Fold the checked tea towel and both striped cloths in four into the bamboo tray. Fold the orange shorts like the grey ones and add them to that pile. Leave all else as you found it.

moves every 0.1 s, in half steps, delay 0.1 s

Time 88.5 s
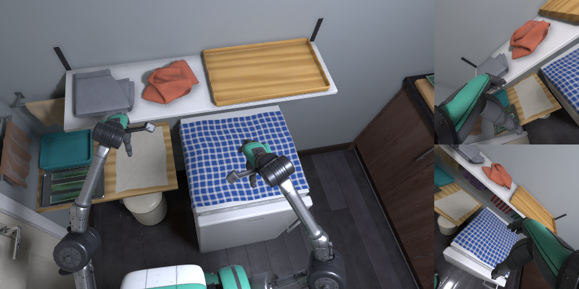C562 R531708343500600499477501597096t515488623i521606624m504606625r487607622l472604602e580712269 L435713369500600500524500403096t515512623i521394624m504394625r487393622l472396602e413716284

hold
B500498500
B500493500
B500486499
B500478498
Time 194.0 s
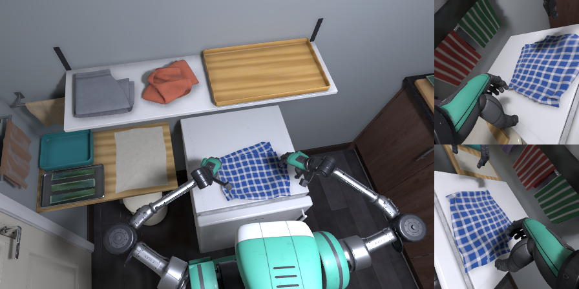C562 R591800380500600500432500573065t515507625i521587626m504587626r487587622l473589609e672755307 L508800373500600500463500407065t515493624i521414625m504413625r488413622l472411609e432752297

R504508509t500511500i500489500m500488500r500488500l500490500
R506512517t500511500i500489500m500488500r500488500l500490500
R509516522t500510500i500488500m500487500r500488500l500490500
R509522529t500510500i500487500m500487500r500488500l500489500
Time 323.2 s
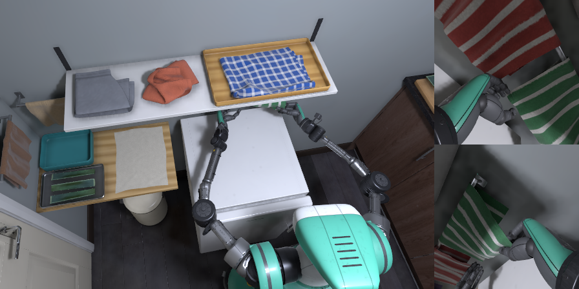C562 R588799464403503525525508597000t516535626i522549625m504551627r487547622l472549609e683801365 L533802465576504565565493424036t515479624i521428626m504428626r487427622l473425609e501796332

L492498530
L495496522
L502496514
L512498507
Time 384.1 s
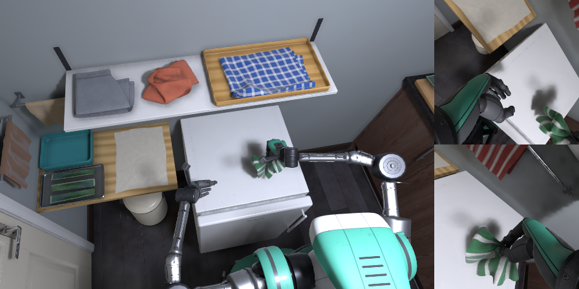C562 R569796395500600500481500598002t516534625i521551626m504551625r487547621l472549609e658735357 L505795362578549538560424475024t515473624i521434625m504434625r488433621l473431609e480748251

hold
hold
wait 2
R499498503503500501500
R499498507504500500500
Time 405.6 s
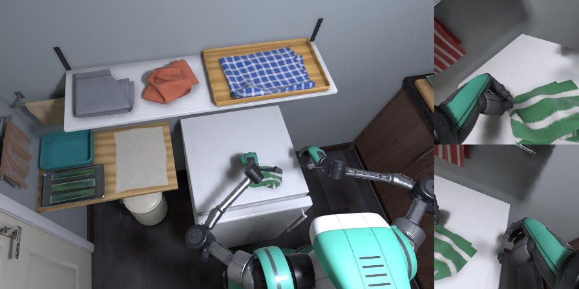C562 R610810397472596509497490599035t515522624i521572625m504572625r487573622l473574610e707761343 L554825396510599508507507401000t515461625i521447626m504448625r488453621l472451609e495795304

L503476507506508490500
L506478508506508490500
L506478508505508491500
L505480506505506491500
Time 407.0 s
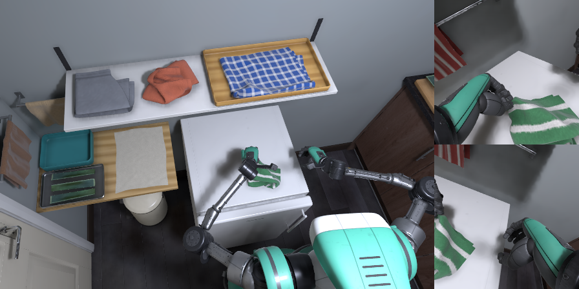C562 R610810397472596509497490599035t515522624i521572625m504572625r487573622l473574610e707761343 L557816399524596513499514401000t515461625i521447626m504448625r488453621l472451609e494793303

R488512503501502497500 L500500500500504496500
R486514502500502496500 L500500500500508496500
R482516504498504496500 L499500498499510494500
R478518504498504496500 L499500498499510494500
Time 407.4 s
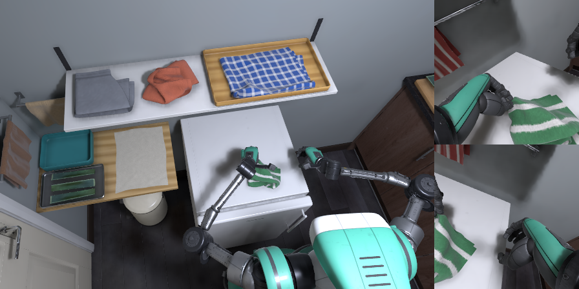C562 R608812398475596509499490599036t515522624i521572625m504572625r487573622l473575610e704762346 L557816399527596511495513401000t515461625i521447626m504448625r488453621l472451609e493793302

R475522503499504494500 L500500500498510492500
R475520503499504494500 L500500500498512492500
R477520502497504495500 L500500500500512491500
R477518502498504496500 L500500500501512493500
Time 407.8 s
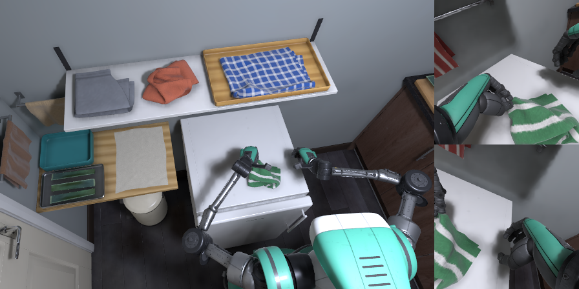C562 R603817399478597509501491600036t515522624i521572625m504572625r487573622l473575610e698763350 L557816399533594508487513402000t515461625i521447626m504448625r488453621l472451609e493793301

R476518501500502496500 L500498500499512494500
R476518501499502494500 L500498500498510492500
R476518501499504494500 L500498500498510492500e497494499
R475516499498504496500 L498500501499510494500
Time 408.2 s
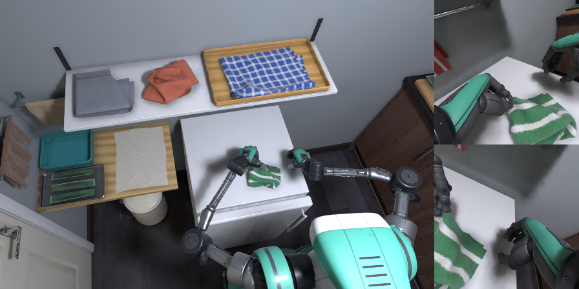C562 R598821399483598508503492600036t515522624i521572625m504572625r487573622l473575610e691765354 L557816399539592505481513403000t515461625i521447626m504448625r488453621l472451609e493793301

R476514496498504496500 L498500501499510494500
R476516496499502494500e465500515
R471514496499502494500e460498515 L500500500501504497500
R469514495498502496500
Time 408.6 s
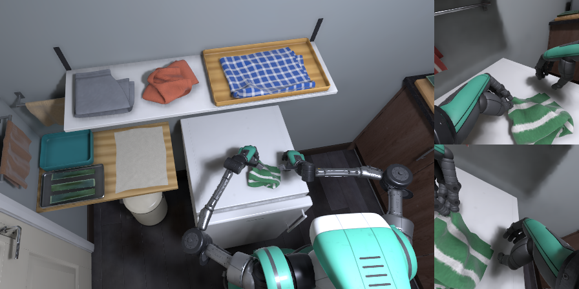C562 R593824398486599508505493600036t515522624i521572625m504572625r487573622l473575610e684766357 L557816399542591502475513404000t515461625i521447626m504448625r488453621l472451609e493793301

R468512493498502496500
R472514493499502494500
R475512494499502494500
R480512496
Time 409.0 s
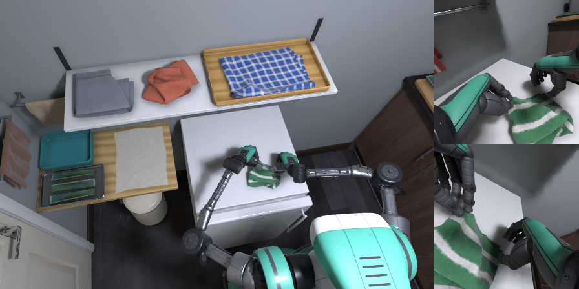C562 R587827397490599507506494600036t515522624i521572625m504572625r487573622l473575610e675767360 L557816399543590502475514404000t515461625i521447626m504448625r488453621l472451609e493793301

R488512499499500498500
R495512498499500498500
R497512499
R497510499
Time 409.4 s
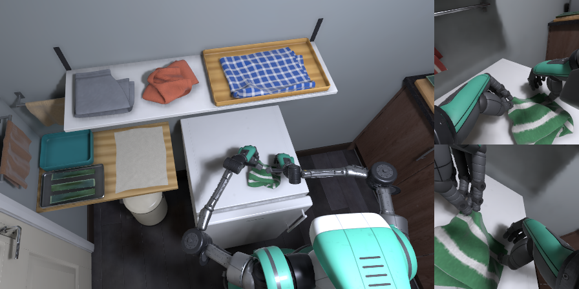C562 R585830397492600506507495600036t515522624i521572625m504572625r487573622l473575610e671768360 L557816399543590502475514404000t515461625i521447626m504448625r488453621l472451609e493793301

R500510500
R500508500
R500506500
hold
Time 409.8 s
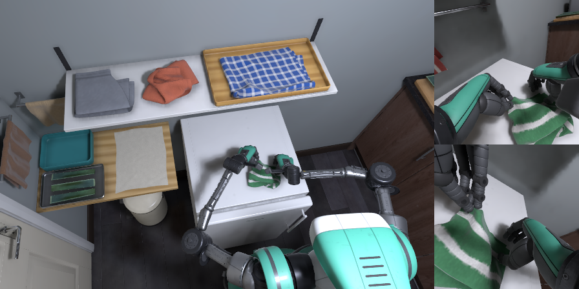C562 R584832397492600506507495600036t515522624i521572625m504572625r487573622l473575610e671769360 L557816399543590502475514404000t515461625i521447626m504448625r488453621l472451609e493793301

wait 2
R499502498
R500504500
R500506500
R500506500
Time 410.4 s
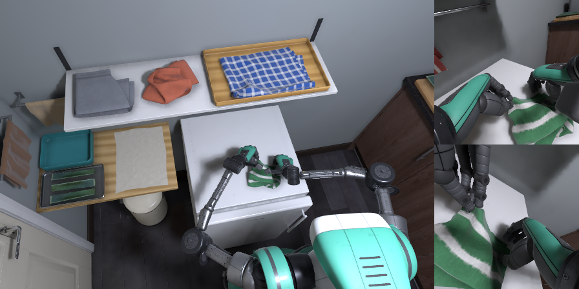C562 R584833397492600506507495600036t515522624i521572625m504572625r487573622l473575610e671770360 L557816399543590502475514404000t515461625i521447626m504448625r488453621l472451609e493793301

R500508500
R500506500
R500506500
Rt500500501
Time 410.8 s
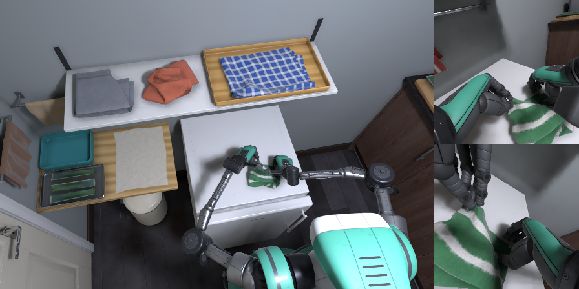C562 R584834397492599506507495600036t515522624i521572625m504572625r487573622l473575610e670770360 L557816399543590502475514404000t515461625i521447626m504448625r488453621l472451609e493793301

hold
R501506502t500499501
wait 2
Rt500503500i500498500m500497500r500497500l500499500
Rt500505500i500496500m500495500r500494500l500496500
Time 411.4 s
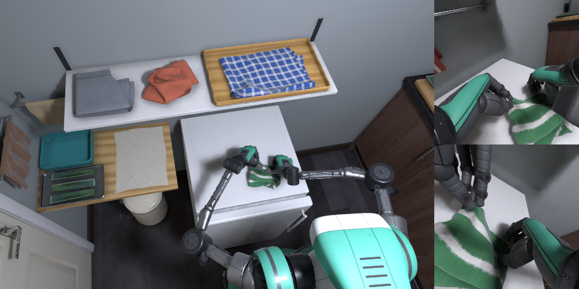C562 R584834397492599506507495600035t515522624i521572625m504572625r487573622l473575610e670770360 L557816399543590502475514404000t515461625i521447626m504448625r488453621l472451609e493793301

Ri500496500m500495500
R503506501t500505500i500496500m500494500r500494500l500496500
Rt500505500i500496500m500495500r500494500l500495500
Ri500496500m500494500r500494500
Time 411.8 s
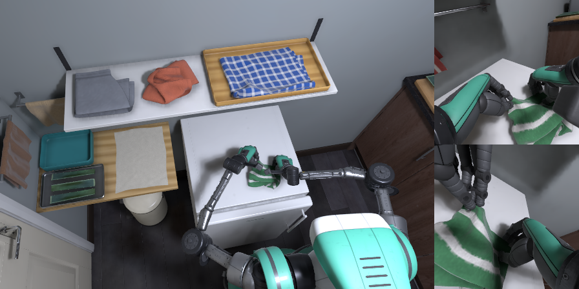C562 R584834397492599506507495600025t515526624i521567625m504566626r487565622l473571610e670770360 L557816399543590502475514404000t515461625i521447626m504448625r488453621l472451609e493793301

Rt500505500i500496500m500494500r500494500l500495500
Rt500504500i500496500m500494500r500494500l500494500
Rt500505500i500496500m500494500r500494500l500494500
Rt500505500i500495500m500494500r500494500l500494500
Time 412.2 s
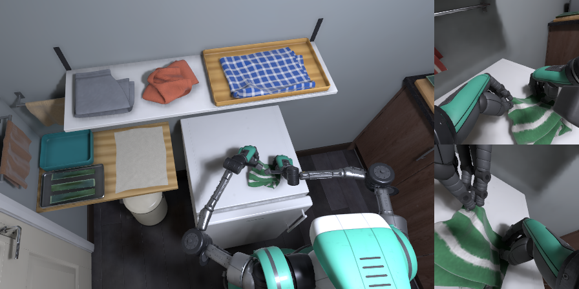C562 R584834397492599506507495600013t515532624i521561625m504558626r487557622l472563610e670770360 L557816399543590502475514404000t515461625i521447626m504448625r488453621l472451609e493793301

Rt500505500i500495500m500494500r500494500l500494500
Rt499505500i500495500m500494499r500494500l500494500
R500506500t499505500i500495500m500493499r500494499l500494499
Rt499506500i500495500m500494500l500494499
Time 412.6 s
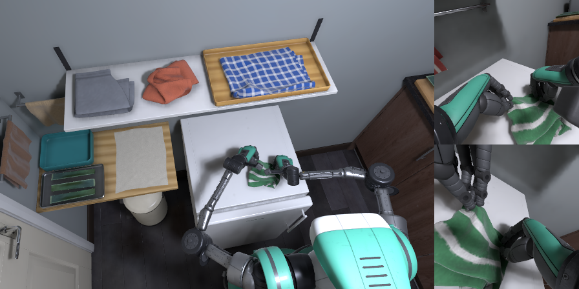C562 R584834397492599506507495600003t516536625i521556625m504552626r487550622l472556610e670770360 L557816399543590502475514404000t515461625i521447626m504448625r488453621l472451609e493793301

Rt500506500i500495500l500494500
Rt500502499i500494499m500497499
Ri500493499
Rt500508498i500497499m501496498
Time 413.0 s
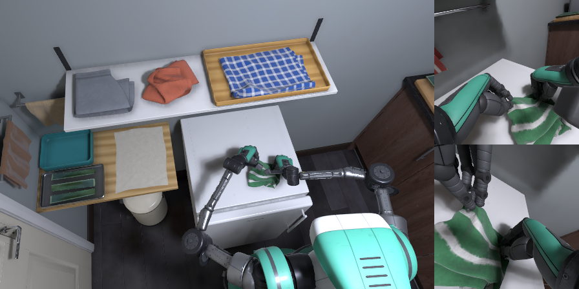C562 R584834397492599506507494600000t515537626i521552626m503549626r487547621l472550610e670770360 L557816399543590502475514404000t515461625i521447626m504448625r488453621l472451609e493793301

Rt501513497i499496498m501496498
R502506499t501517496i499495498m501495498
Rt501516495
Rt501516495
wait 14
R503504501 L500496500
R503500501500498500500 L500494500
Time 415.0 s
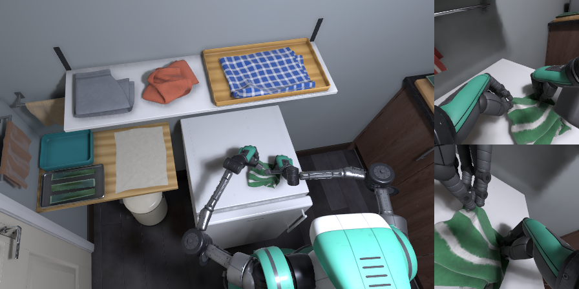C562 R584834397492599506507495600000t515538626i521550626m504548626r487547621l472549610e670770360 L557816399543590502475514404000t515461625i521447626m504448625r488453621l472451609e493793301

R504494503501494502500 L498492501
R504486500502494504500 L498490501
R504478500504492505500 L500484500
R504474500504490505500 L499482498
